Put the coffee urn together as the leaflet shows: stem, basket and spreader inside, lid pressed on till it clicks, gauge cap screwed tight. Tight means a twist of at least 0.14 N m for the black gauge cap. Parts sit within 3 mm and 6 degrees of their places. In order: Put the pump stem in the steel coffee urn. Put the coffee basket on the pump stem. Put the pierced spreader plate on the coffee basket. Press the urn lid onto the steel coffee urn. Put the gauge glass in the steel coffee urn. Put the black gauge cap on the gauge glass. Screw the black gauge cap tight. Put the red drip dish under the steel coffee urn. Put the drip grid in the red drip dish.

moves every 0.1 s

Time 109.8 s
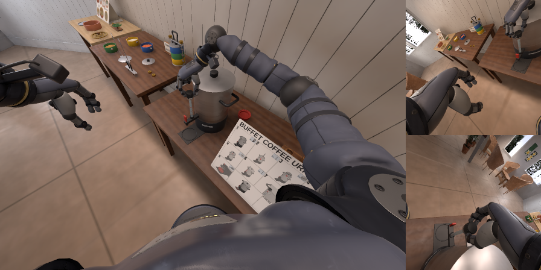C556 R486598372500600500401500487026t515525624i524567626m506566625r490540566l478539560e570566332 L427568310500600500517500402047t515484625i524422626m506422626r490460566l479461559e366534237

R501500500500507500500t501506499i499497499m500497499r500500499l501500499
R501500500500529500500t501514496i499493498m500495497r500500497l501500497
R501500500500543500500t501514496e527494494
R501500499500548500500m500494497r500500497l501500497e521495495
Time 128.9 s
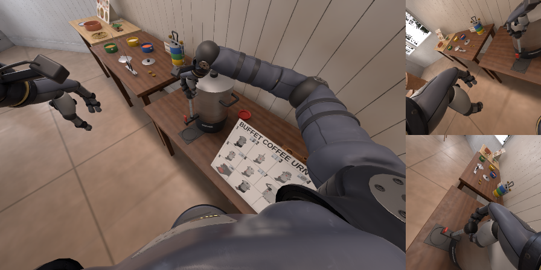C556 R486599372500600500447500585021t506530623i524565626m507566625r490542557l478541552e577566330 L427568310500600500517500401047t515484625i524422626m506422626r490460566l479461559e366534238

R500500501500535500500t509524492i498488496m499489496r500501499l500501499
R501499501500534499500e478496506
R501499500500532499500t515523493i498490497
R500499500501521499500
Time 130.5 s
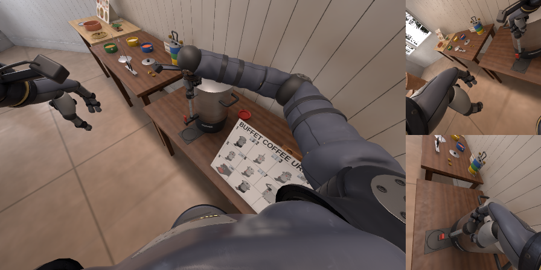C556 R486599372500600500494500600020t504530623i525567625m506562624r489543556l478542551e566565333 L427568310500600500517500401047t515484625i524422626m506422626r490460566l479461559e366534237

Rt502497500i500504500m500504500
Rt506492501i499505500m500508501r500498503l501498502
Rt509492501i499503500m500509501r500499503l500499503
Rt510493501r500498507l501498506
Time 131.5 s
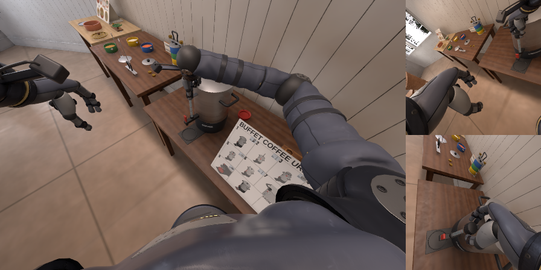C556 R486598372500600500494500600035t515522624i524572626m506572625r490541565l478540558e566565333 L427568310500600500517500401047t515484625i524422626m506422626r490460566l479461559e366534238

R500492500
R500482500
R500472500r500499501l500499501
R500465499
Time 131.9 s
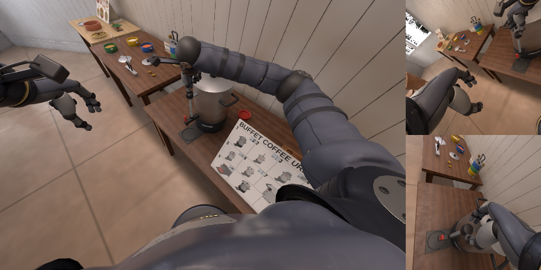C556 R486592372500600500494500600035t515522624i524572626m506572625r490540566l479539559e565562333 L427568310500600500517500401047t515484625i524422626m506422626r490460566l479461559e366534237

R500468499
R500475500
R500486500
hold
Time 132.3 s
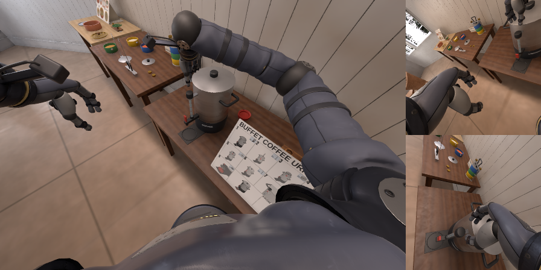C556 R486581372500600500494500600035t515522624i524572626m506572625r490540566l478539560e564557334 L427568310500600500517500401047t515484625i524422626m506422626r490460566l479461559e366534238

hold
hold
Rt500497501i499503501m500497499
Rt500488502i498514502m499485490
Rt500477501i495522501m499475473
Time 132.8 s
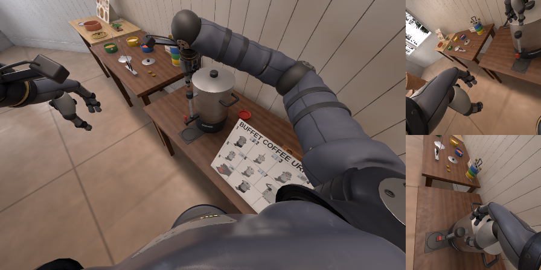C556 R486581372500600500494500600039t515518625i523577627m506566622r490540566l478539560e564557334 L427568310500600500517500401047t515484625i524422626m506422626r490460566l479461559e366534238

Rt500475499i493526498m500478462
Rt500478497i494520496m501488466
hold
Rm501498492
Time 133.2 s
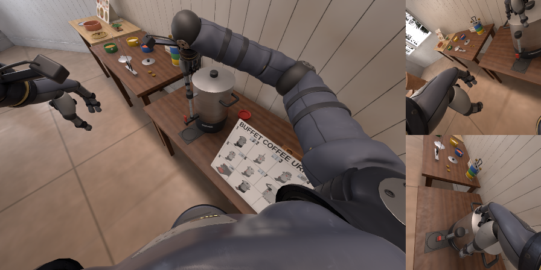C556 R486581372500600500494500600070t515489623i516604624m506544579r490540566l478539560e564557334 L427568310500600500517500401047t515484625i524422626m506422626r490460566l479461559e366534238

Ri499502499m500499494
R501499501m500500495
R507493504499500502500
R515486508499499503500
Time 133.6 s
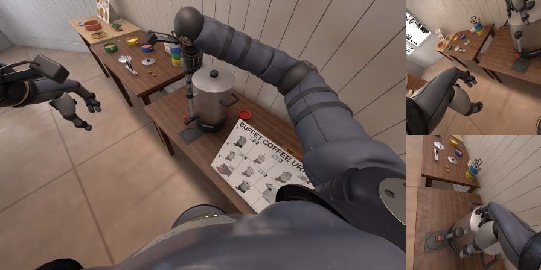C556 R488579373499600499494500600070t515488623i515603625m506543574r490540566l478539560e565557334 L427568310500600500517500401047t515484625i524422626m506422626r490460566l479461559e367534237

R529487515500499504500e529494495
R541492521500499505500
R549499525499499506500
R551504525499500506500
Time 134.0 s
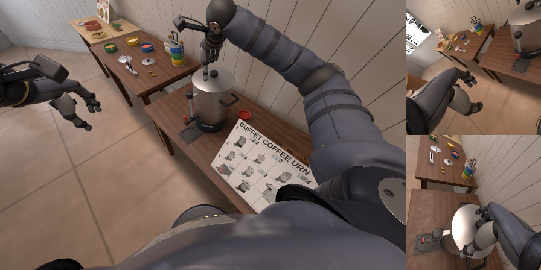C556 R502576381492600499492500600070t515488623i515603625m506543574r490540566l478539560e579556331 L427568310500600500517500401047t515484625i524422626m506422626r490460566l479461559e366534238

R552507524500502505500
R551509522500503505500
R552510519500506506500
R553512516500509506500e534504479
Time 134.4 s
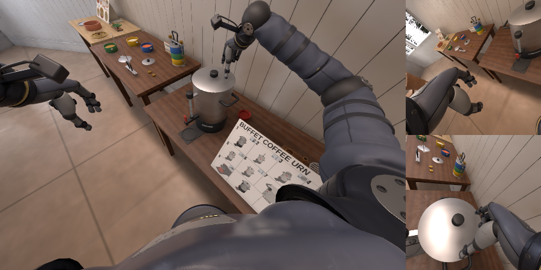C556 R527580391483599499499500600070t515488623i515603625m506543574r490540566l478539560e595560323 L427568310500600500517500401047t515484625i524422626m506422626r490460566l479461559e366534237

R552514511501512506500
R550516507501515506500
R543516502501517506500
R537516499501518506500
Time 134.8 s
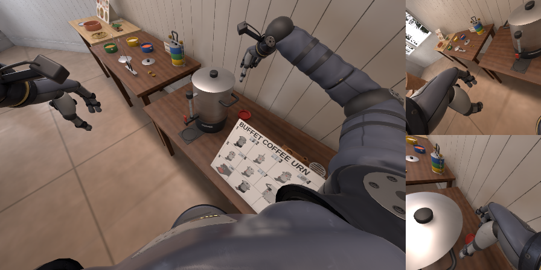C556 R546587394475597505521500598070t515488623i515603625m506543574r490540566l478539560e608562313 L427568310500600500517500401047t515484625i524422626m506422626r490460566l479461559e366534237

R531519496501518506500
R527521495502518506500
R525525495503518505500
R523530496503518506500
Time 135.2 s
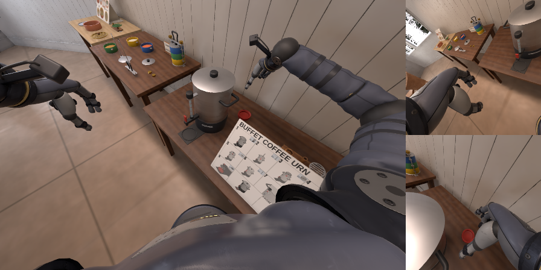C556 R557597393469594516546500589070t515488623i515603625m506543574r490540566l478539560e616564305 L427568310500600500517500401047t515484625i524422626m506422626r490460566l479461559e366534238

R520538498503517506500
R518546500504515507500e508508487
R515552503505512507500e505510490
R513554506505510506500e501513494
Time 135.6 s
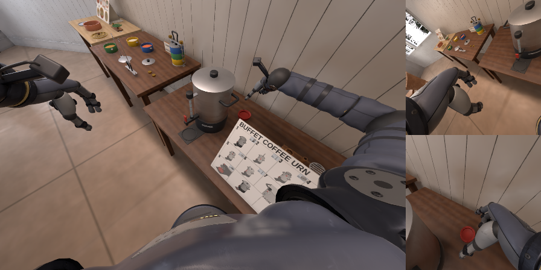C556 R565617394464589529563500578070t515488623i515603625m506543574r490540566l478539560e619568300 L427568310500600500517500401047t515484625i524422626m506422626r490460566l479461559e366534238

R510555510505507506500
R508555512505504506500
R508554514505502505500
R509553516505500505500
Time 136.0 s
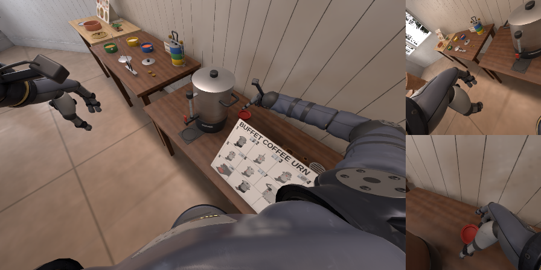C556 R568637399460584536567501574070t515488623i515603625m506543574r490540566l478539560e616577299 L427568310500600500517500401047t515484625i524422626m506422626r490460566l479461559e366534237

R509552516505499505500
R508550514505498504500
R505541510503498503500e484521505
R503530506e486515505
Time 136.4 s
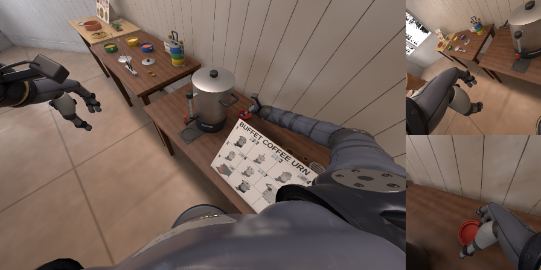C556 R571659405453579539565501576070t515488623i515603625m506543574r490540566l478539560e610587301 L427568310500600500517500402047t515484625i524422626m506422626r490460566l479461559e366534237

R501516504501500500500e491509502
hold
R500500500
hold
hold
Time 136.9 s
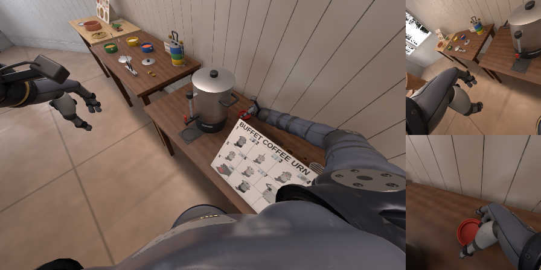C556 R571662405453579540565500576070t515488623i515603625m506543574r490540566l478539560e607590301 L427568310500600500517500401047t515484625i524422626m506422626r490460566l479461559e366534237

hold
R500499501
hold
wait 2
R500506500
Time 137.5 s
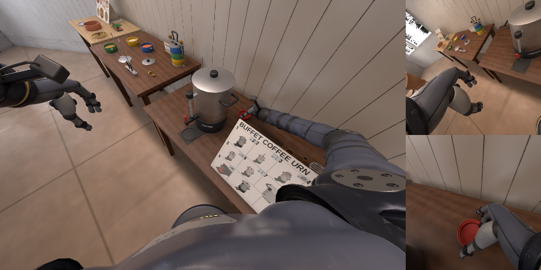C556 R571662405453579540565500576070t515488623i515603625m506543574r490540566l478539560e607590301 L427568310500600500517500401047t515484625i524422626m506422626r490460566l479461559e366534237

R500513500
R500516500
R500514500
R500508499
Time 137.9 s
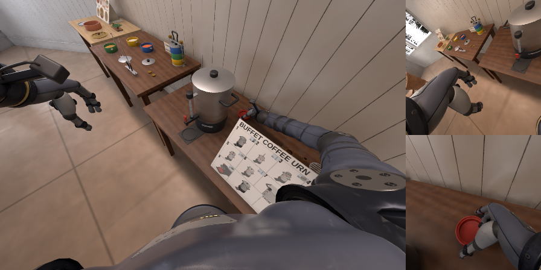C556 R571667406453579539565500576070t515488623i515603625m506543574r490540566l478539560e604593302 L427568310500600500517500401047t515484625i524422626m506422626r490460566l479461559e366534237

hold
hold
Rt500503501i500496501
Rt500511501i500488501
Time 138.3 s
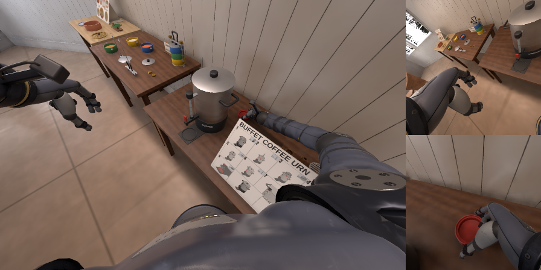C556 R571668405453579540565500576067t515490624i515599626m506543574r490540566l478539560e604594302 L427568310500600500517500401047t515484625i524422626m506422626r490460566l479461559e366534238

Rt500511501i500489500
Rt500512500i500493499
Rt500502501i500503500r500500499l501501499
Rt500505502i500497502m500500497r500500497l501501498
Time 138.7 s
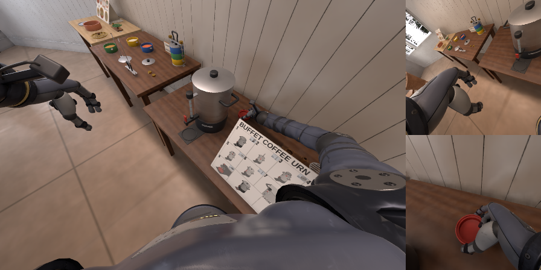C556 R571668405453579540565500576055t515499624i515594625m506543574r490540566l478539560e604594301 L427568310500600500517500401047t515484625i524422626m506422626r490460566l479461559e366534237

Rt501506502i501492502l501500497
R500500500m500500497r500500497l501500497
Rt500507501i500492501m500500497r500500497
Rm500500497r500500497l501500498
Rm500500497r500500497l500500498
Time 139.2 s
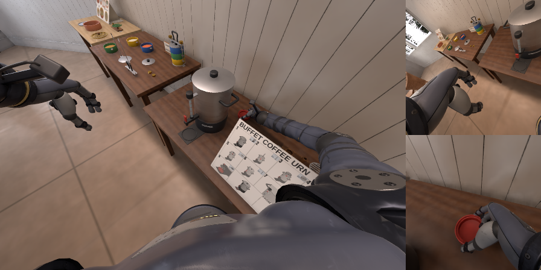C556 R571668405453579540565500576054t515499625i515593627m506544569r490540562l479539556e604594302 L427568310500600500517500401047t515484625i524422626m506422626r490460566l479461559e366534238

Rt500505500i500495500
Rt500502500i500498500m500500501r500500501l500500501
R500499501t500499500i500501500
R500493500t500498500i500502500
R500486500t500497500i500503500
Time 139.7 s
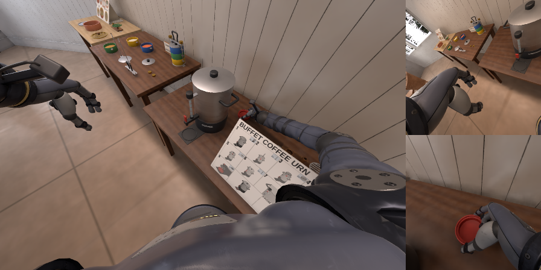C556 R571667405453579540565500576057t515497625i515594626m506544569r490540562l479539556e605593301 L427568310500600500517500401047t515484625i524422626m506422626r490460566l479461559e366534237

R500484500t500496500i500504500
R501486500t500494499i500508499m500500503r500500502l500500502
R500492499t500495498i500507498m500500504
Rt500496499m500500504r500500502
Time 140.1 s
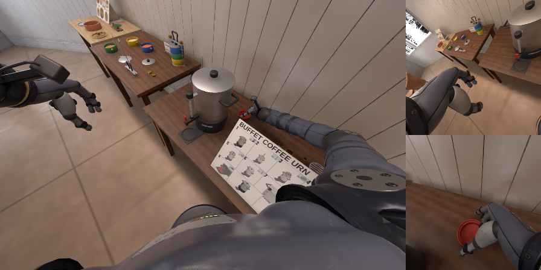C556 R571661406453579540565500576066t515491624i515602625m506543571r490539563l478539557e607590301 L427568310500600500517500401047t515484625i524422626m506422626r490460566l479461559e366534238

Rt500497499i500504499r500500502l500500502
hold
Rt500499500m500500501r500501501
Rr500501501
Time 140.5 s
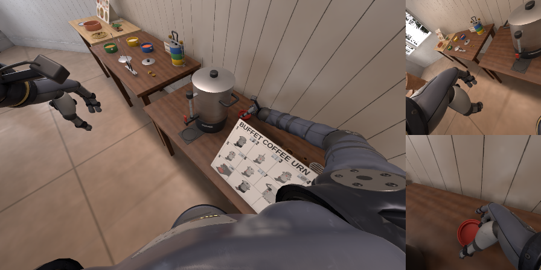C556 R571662405453579540565500576072t515488623i515605624m506543574r490540565l478539559e607590301 L427568310500600500517500401047t515484625i524422626m506422626r490460566l479461559e366534238

hold
hold
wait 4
R500506500
R500513500
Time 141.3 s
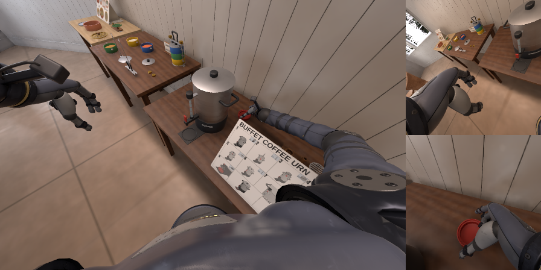C556 R571662406453579540565500576071t515488623i515605624m506543574r490540566l478539559e607591301 L427568310500600500517500401047t515484625i524422626m506422626r490460566l479461559e366534238

R500516500
R500514501501500500500
R500508500
hold
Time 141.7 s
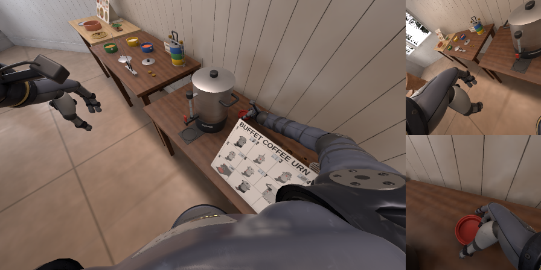C556 R571668405453579540565500576071t515488623i515605624m506543574r490540566l478539559e604594301 L427568310500600500517500401047t515484625i524422626m506422626r490460566l479461559e366534237

hold
Rt500508501i500491501
Rt500516501i500484501
Rt500509502i500491502
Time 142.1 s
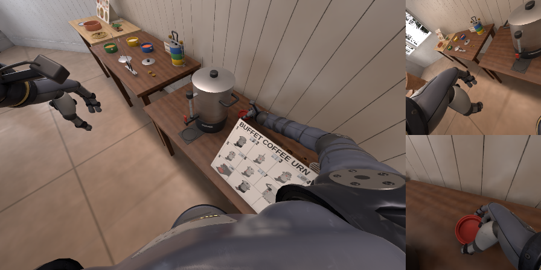C556 R571668405453579540565500576055t515499624i515593625m506543574r490540566l478539559e604594301 L427568310500600500517500401047t515484625i524422626m506422626r490460566l479461559e366534237

Rt500507501i500494501m500500499r500500499l501500499
Rt501510501i501490501m500500497r500500497l501500497
Ri500489501
Rm500500497r500500497l501500497
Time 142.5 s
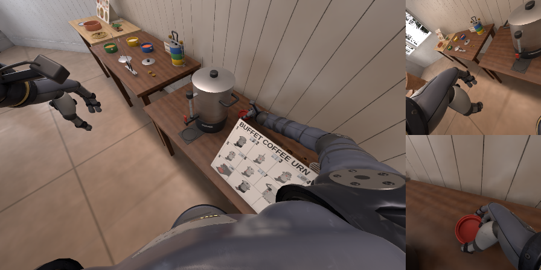C556 R571668405453579540565500576053t515500625i515593626m506543571r490540563l479539556e604594301 L427568310500600500517500401047t515484625i524422626m506422626r490460566l479461559e366534237

Rt499509501i500490501m500500497r500500497
Rm500500497l500500498
Rm500500497r500500497l500500498
hold
Rt501510501m500500497r500501497l500501498
hold
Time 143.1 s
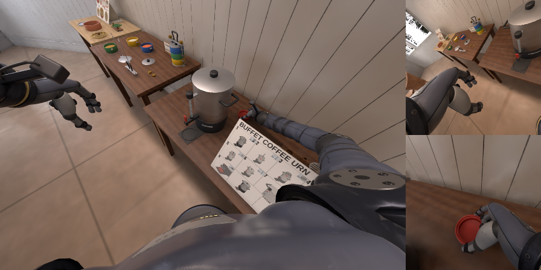C556 R571668405453579540565500576054t515500625i515592626m506544566r490541558l479540553e604594301 L427568310500600500517500401047t515484625i524422626m506422626r490460566l479461559e366534238

Rm500500497l500501498
Rm500501498r499501498l500501499
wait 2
R500499500m500501499r500502499e501495502 L500498500
R500495500e501491502 L500494500e500494500
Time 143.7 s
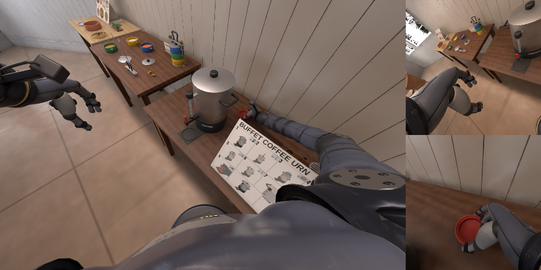C556 R571668405453579540565500576054t515500625i515592626m506545563r490542556l478541551e604594301 L427568310500600500517500402047t515484625i524422626m506422626r490460566l479461559e366534238

R500488500e500486501 L500488500e500488500
R500480500e500481500 L500481499e500482500
R500475499e502477500 L500476499e500478500
R500473499e503475500 L500473499e501477500
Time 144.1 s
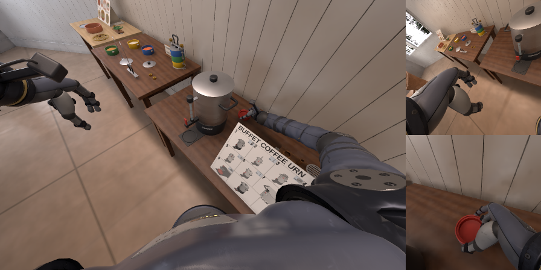C556 R571668405453579540565500576054t515500625i515592626m506545563r490543556l478541551e605592301 L427567309500600500517500401047t515484625i524422626m506422626r490460566l479461559e366532237

R500475500e502477500 L500475500e500478501
R501478500e500479500 L500478501e500479500
R500480500e500479500 L500480500e500479500
R500479500e500479500 L500479500e500479500
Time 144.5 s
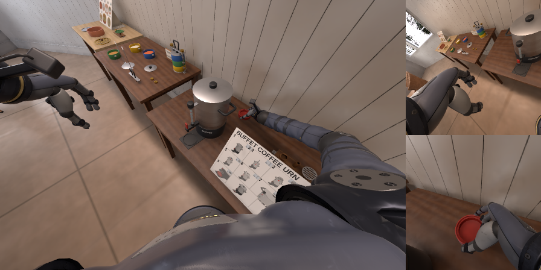C556 R571666405453579540565500576054t515500625i515592626m506545563r490543556l478541551e605592301 L427566310500600500517500401047t515484625i524422626m506422626r490460566l479461559e366533238

R500478500e500479500 L500479500e500479500
R500479500e500479500 L500479500e500479500
R500481500e499480500 L500481499e500480500
R500480500e500480500 L500480500e500479500
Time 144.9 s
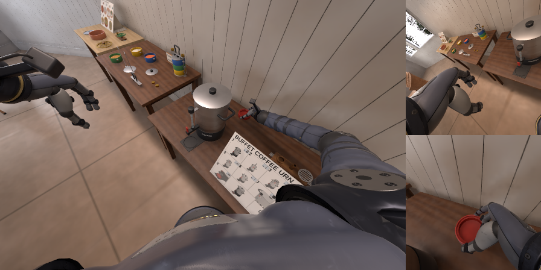C556 R571666406453579540565500576054t515500625i515592626m506545563r490543556l478541551e605593302 L427566310500600500517500401047t515484625i524422626m506422626r490460566l479461559e366533238

R500479499e501480499 L500480500e500480500
R500479500e500480500 L500480500e500480500
R500480500e499480500 L500480499e500480500
R500482500e498480500 L500481499e500480500
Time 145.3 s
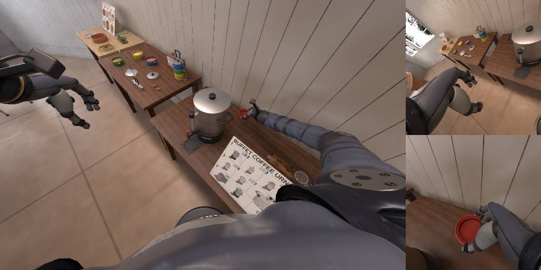C556 R571666405453579540565500576054t515500625i515592626m506545563r490543556l478541551e605593301 L427566310500600500517500401047t515484625i524422626m506422626r490460566l479461559e366533238

R500486499e497482500 L500486500e499482499
R500492500e498489500 L500492500e500488499
R499497500e499497500
hold
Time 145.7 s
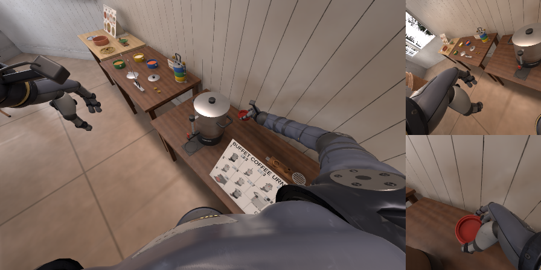C556 R571668405453579540565500576054t515500625i515592626m506545563r490543556l478541551e604594302 L427568310500600500517500401047t515484625i524422626m506422626r490460566l479461559e366533237

hold
hold
hold
R500488499
R499477497
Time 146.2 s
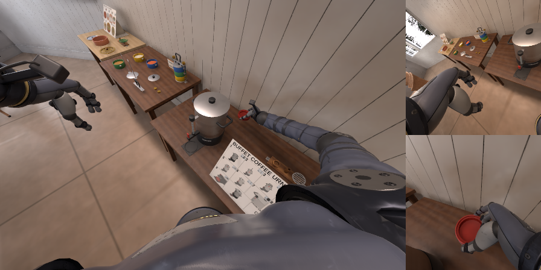C556 R571668405453579540565500576054t515500625i515592626m506545563r490543556l478541551e605593301 L427568310500600500517500401047t515484625i524422626m506422626r490460566l479461559e366533237

R498465491500499500500
R495459483
R492457474500498500500
R488459468
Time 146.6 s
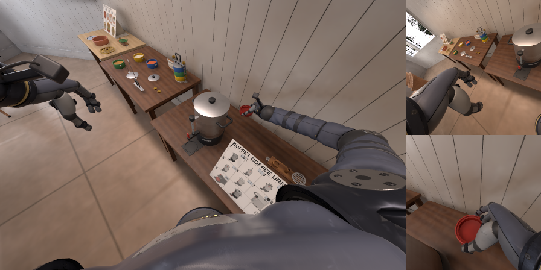C556 R569651399453579540564499577054t515500625i515592626m506545563r490543556l478541551e615584297 L427568310500600500517500401047t515484625i524422626m506422626r490460566l479461559e366533237

R484463463499497501500t499510501i501491501e523471485
R481467461499496501500
R478472459500495500500
R475477458500495500500
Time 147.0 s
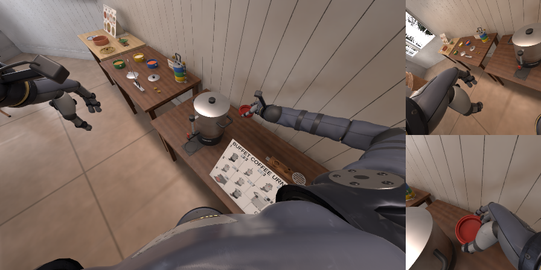C556 R561636382451579537560500580054t514500625i515593626m506545563r490543556l478541551e623573290 L427568310500600500517500401047t515484625i524422626m506422626r490460566l479461559e366533237

R471482458499494501500t501509501
R467487459499493501500
R463492462500493500500
R460496465500493500500
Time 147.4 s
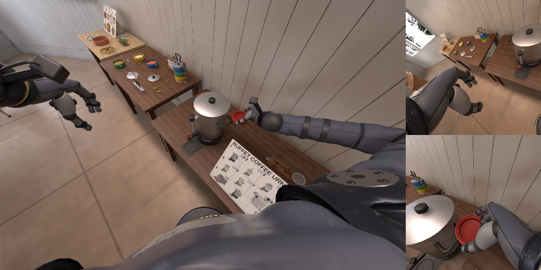C556 R550631367448579533554500584054t514500625i515593626m506545563r490543556l478541551e625571288 L427568310500600500517500401047t515484625i524422626m506422626r490460566l479461559e366533238

R456499468500493500500
R454503471500493500500e485524512
R453508476500493500500t502510500e480530514
R452513480500494501500e474535515
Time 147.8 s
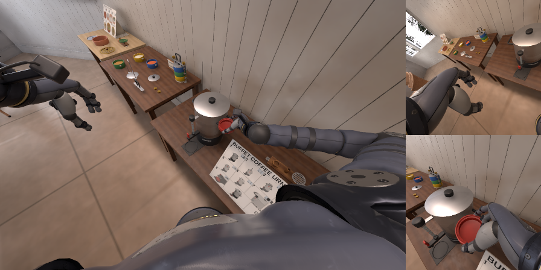C556 R529632353445579528545499590054t514500625i515593626m506545563r490543556l478541551e619581292 L427568310500600500517500401047t515484625i524422626m506422626r490460566l479461559e366533237

R453520483
R456526487500498500500
R460534490499500500500
R464539493500502500500e462537503
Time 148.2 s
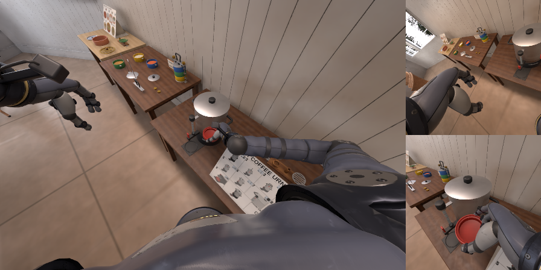C556 R510642347444579525542500591054t515500624i515593626m506545563r490543556l478541551e605598296 L427567310500600500517500402047t515484625i524422626m506422626r490460566l479461559e366533237

R468543496500504500500e463534499
R473545499500505500500e464531496
R477549500500506500500e465529493
R479550502500506500500e465526492
